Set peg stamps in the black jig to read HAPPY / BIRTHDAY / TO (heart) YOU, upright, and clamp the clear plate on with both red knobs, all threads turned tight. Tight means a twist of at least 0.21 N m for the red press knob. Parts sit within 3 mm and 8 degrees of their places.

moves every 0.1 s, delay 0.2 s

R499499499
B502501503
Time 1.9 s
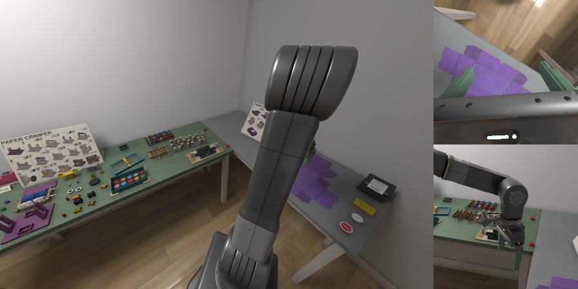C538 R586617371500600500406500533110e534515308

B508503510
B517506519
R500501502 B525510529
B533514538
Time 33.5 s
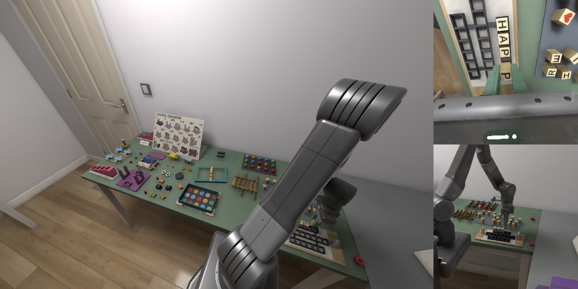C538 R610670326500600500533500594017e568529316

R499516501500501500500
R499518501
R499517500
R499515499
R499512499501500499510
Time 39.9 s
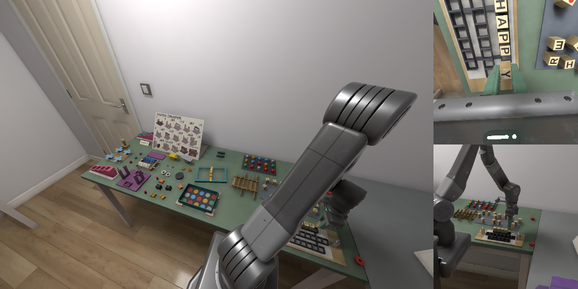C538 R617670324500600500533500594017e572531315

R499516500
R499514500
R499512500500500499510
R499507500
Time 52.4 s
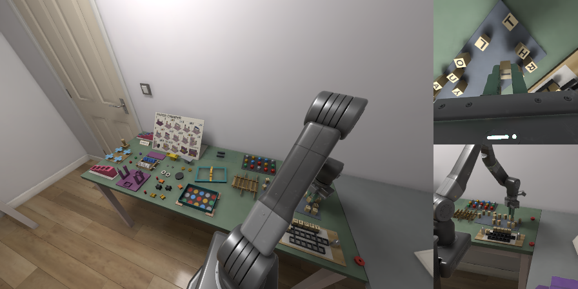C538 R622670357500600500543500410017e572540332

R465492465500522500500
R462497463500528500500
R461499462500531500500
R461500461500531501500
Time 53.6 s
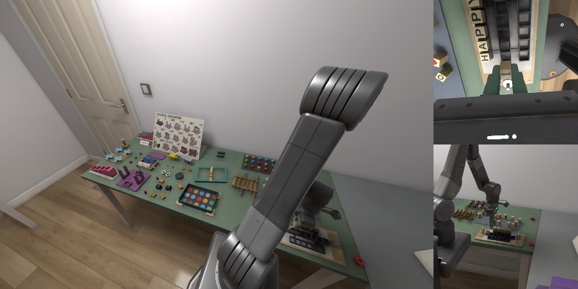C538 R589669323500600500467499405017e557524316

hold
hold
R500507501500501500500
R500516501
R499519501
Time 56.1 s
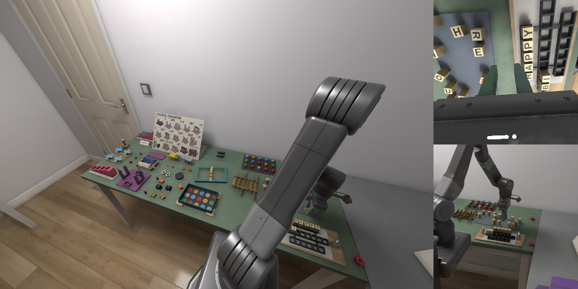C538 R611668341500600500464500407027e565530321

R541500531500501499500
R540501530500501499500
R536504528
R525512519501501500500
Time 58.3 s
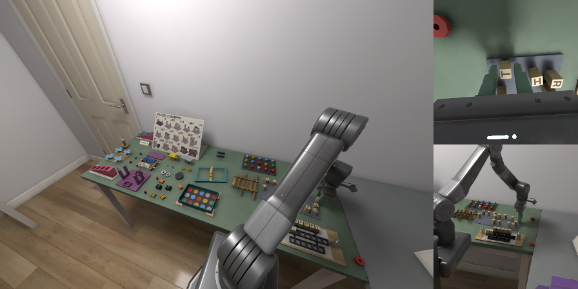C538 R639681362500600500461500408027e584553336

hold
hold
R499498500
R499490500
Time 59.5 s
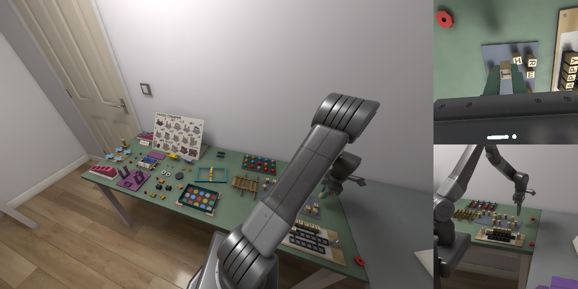C538 R633663355500600500462500407017e575539327

R462499462500498500500
R462499462499498500500
R463500461499498500500
R464502462500498500500
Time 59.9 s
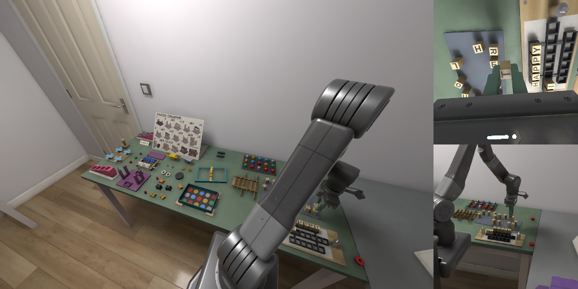C538 R618663339500600501464501407017e566529318

R467505466
R477512477
R488517488
R496514496
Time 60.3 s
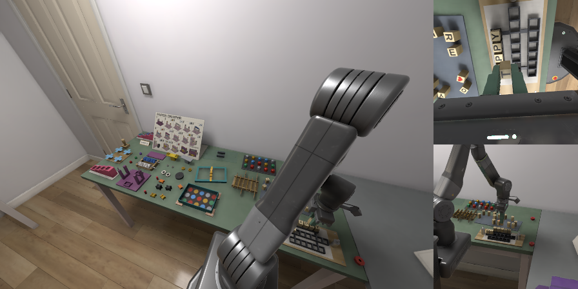C538 R603664323501600500467501406017e560524311

R498508499
R499503500500499500500
hold
hold
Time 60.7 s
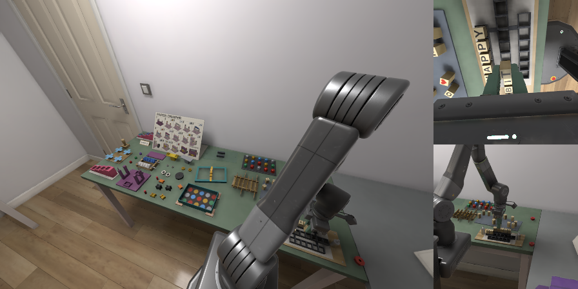C538 R600670319500600500467500406017e564526313

hold
R499507499500501500500
R499515499
R500518500
R499517500
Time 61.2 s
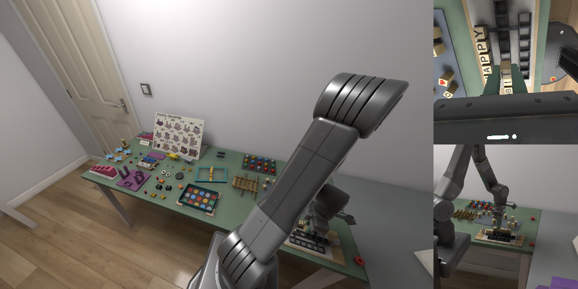C538 R600671320500600500467500406017e565527314

R499515500
R499512500500500500510
R499506500
hold
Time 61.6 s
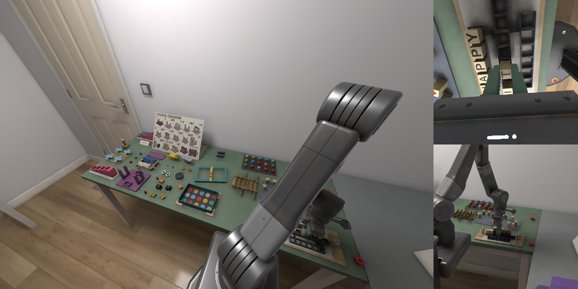C538 R600679319500600500467500406017e571532319

hold
R499498499
R499491499
R500481500
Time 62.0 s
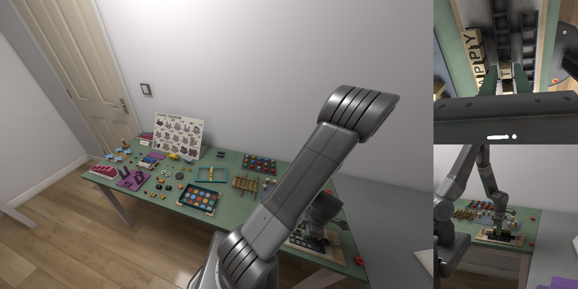C538 R600681320500600500467500406027e573533320

R504472505500501500500
R509469510500504500500
R516479518500517500500
R522491524500530500500
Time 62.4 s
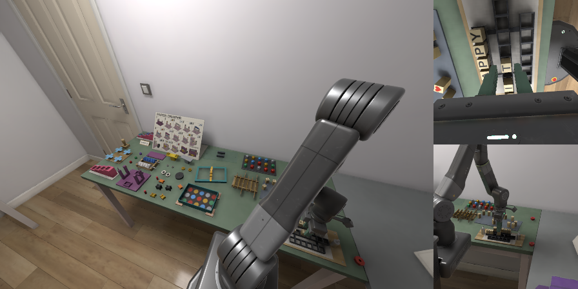C538 R601673320500600500466500406027e567528316

R524498526500538500500
R524499526500541500500
R524500526500542500500
R523500525500542500500
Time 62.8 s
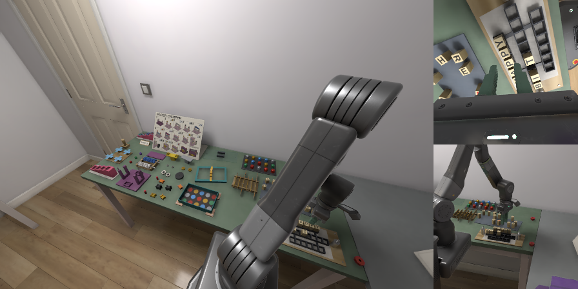C538 R609668330500600500432500426027e566528317

R523499525500542499500
R523500525500541499500
R524503526500537500500
R523506525500530500500
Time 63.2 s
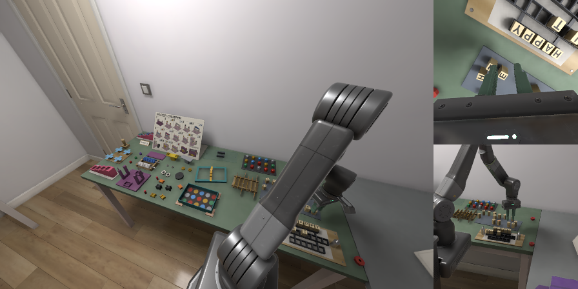C538 R620668341500600500402500481027e570533322

R516512517501518499500
R507516508
R502513503
R500506501
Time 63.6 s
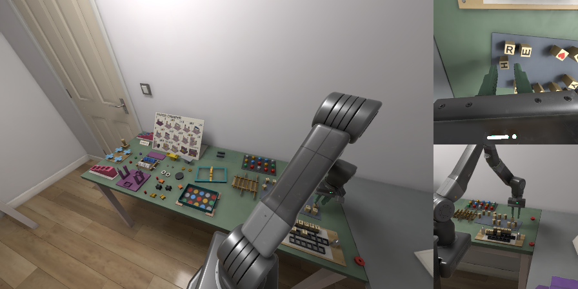C538 R630671351500600500403500525027e576540328

R499502499500500500500
hold
hold
hold
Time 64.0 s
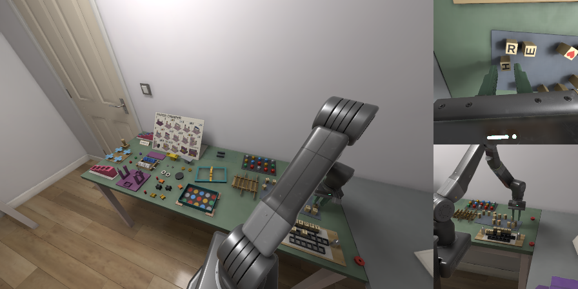C538 R630675352500600500403500526027e578543330

R499502500
R499505500
R499510500
R499513500
R498511500
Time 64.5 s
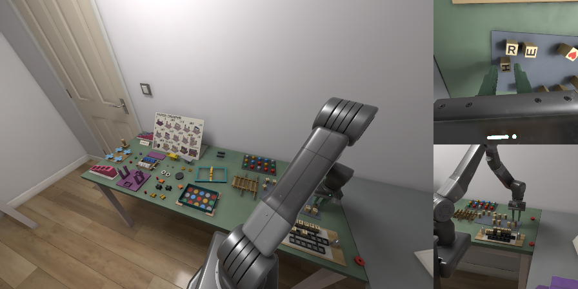C538 R630676352500600500403500526027e579544330

R499505500500500500473
R499501499
R499500499
hold
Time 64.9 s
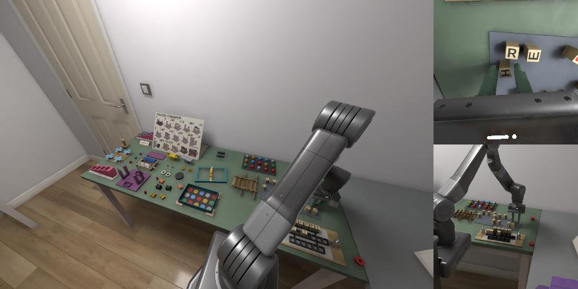C538 R630681352500600500403500526027e581547332

hold
hold
R499497499
R499489499
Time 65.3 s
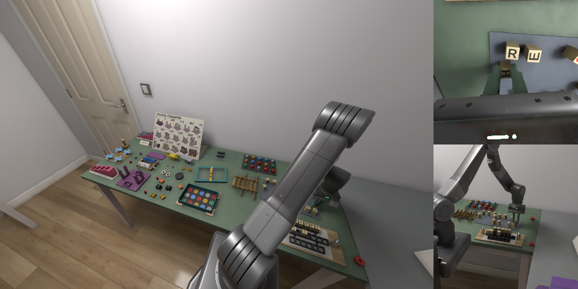C538 R630681352500600500403500526017e581547332

R499478499
R497465498
R495459495500498500500
R488467485500489500500
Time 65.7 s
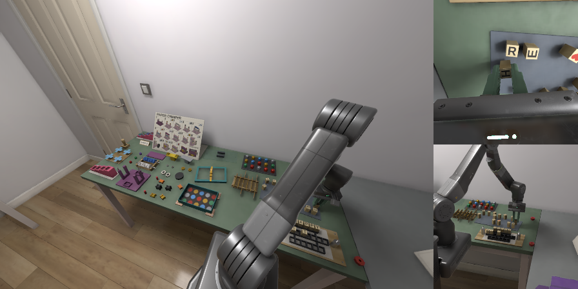C538 R630676352500600500403500526017e579544330

R481481475500478500500
R478491471500467500500
R478497471499459500500
R478500472499456500500
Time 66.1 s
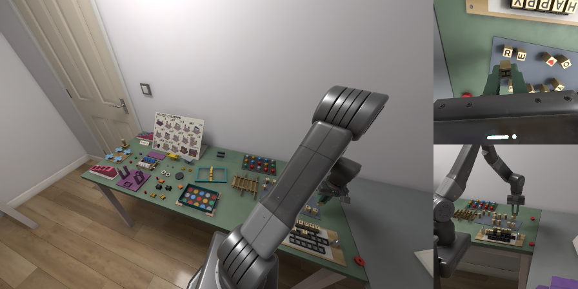C538 R626663346500600500400500509017e571534322

R478500472500456500500
R479499471500456500500
R479499471500456500500
R477501471500459500500
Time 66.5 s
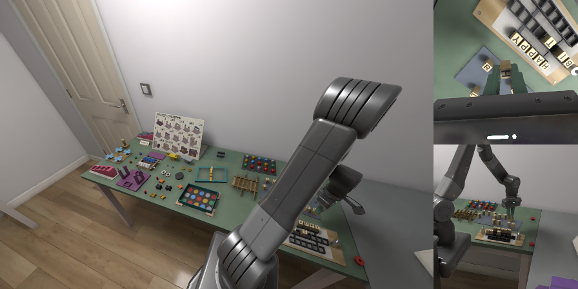C538 R617663334500600500415500447017e566528316

R477504472500465500500
R483512479500479500500
R490517487499492500500
R496515495
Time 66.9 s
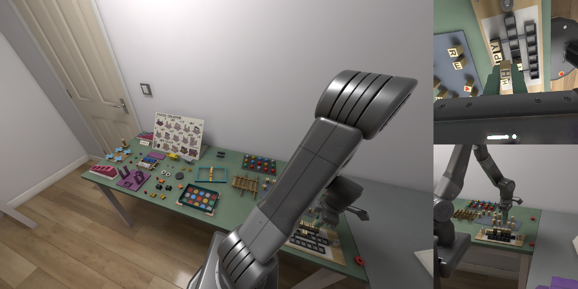C538 R607664321500600500461500408017e563524310

R499508499500500500500
R499503500
hold
hold
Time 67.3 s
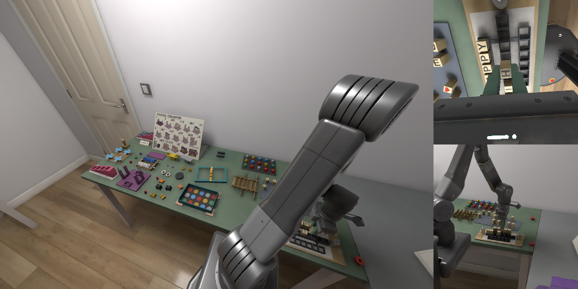C538 R605670318500600500467500406017e566527312

hold
R499507500
R499516500
R499519500
R499517499
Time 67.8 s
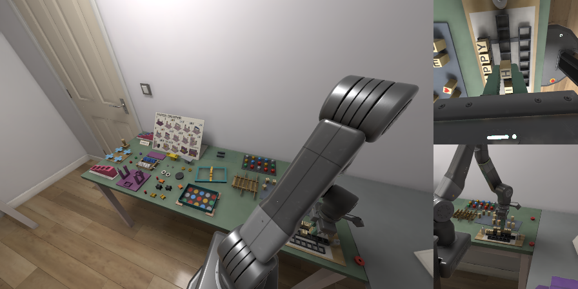C538 R605671318500600500467500406017e568528313

R499514499
R499512500500500500510
hold
R499501500
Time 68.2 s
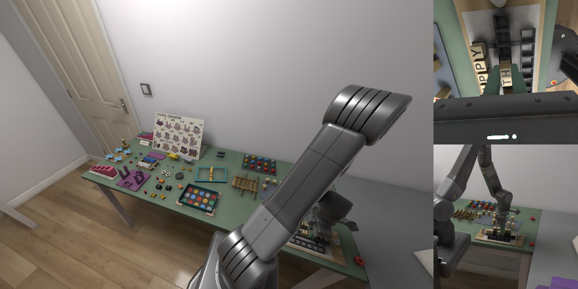C538 R605679318500600500467500406017e574533317

hold
R499498499
R499491500
R500482501
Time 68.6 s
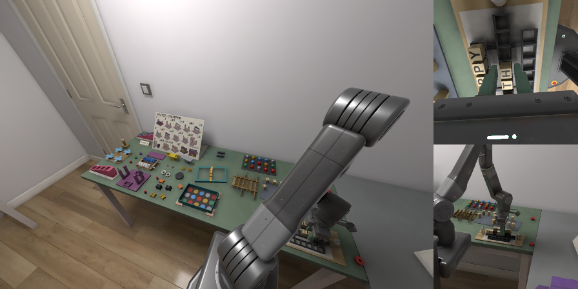C538 R605681318500600500467500406027e575534318

R502473504
R506469510
R515478521500502500500
R524490532500504500500
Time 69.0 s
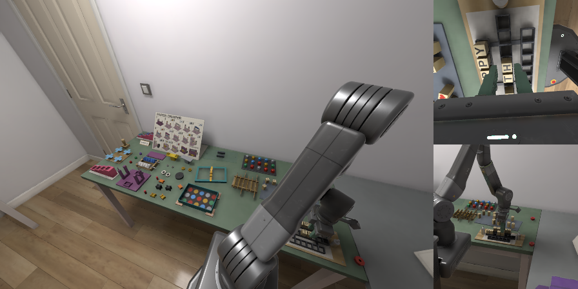C538 R605674319500600500467500406027e570530314

R528498538500505500500
R528500539500505500500
R527503537500504500500
R524507532501503499500
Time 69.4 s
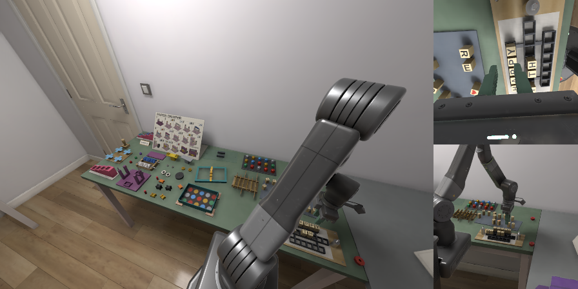C538 R615668331500600500462500407027e569530317

R515513521501502499500
R506516509
R501512503
R500506500
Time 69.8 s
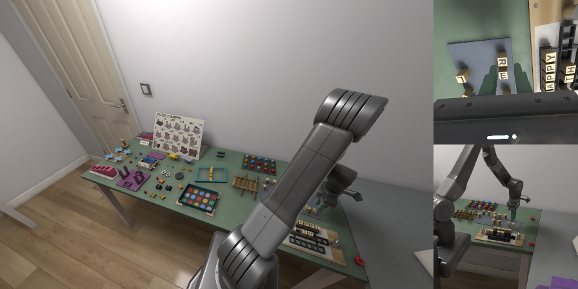C538 R625671345500600500458500409027e574537325

hold
hold
hold
R498502499500501500500
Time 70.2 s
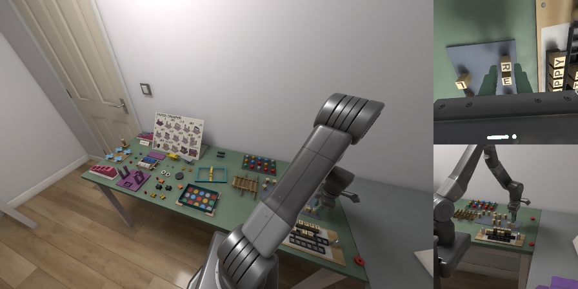C538 R626675346500600500458500409027e576540327

R498506499
R498511499
R499513500
R499510500
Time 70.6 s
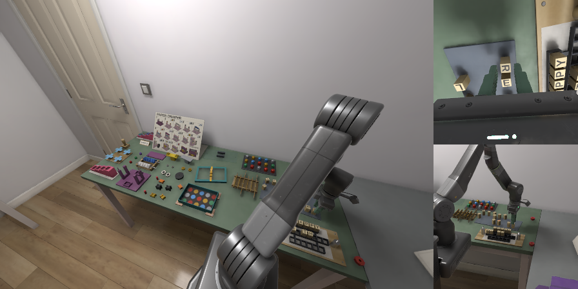C538 R625677345500600500457500410027e577541327

R499506500500500500473
hold
hold
hold
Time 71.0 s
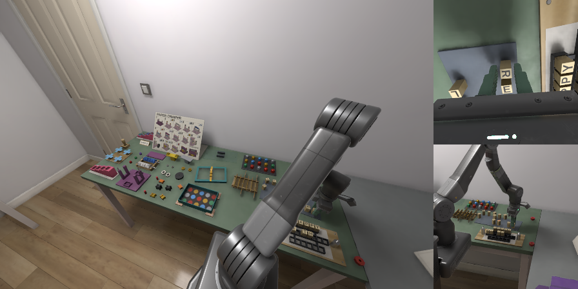C538 R625681346500600500457500410027e579544329

R499497499
R499488499
R498477499
R496465497
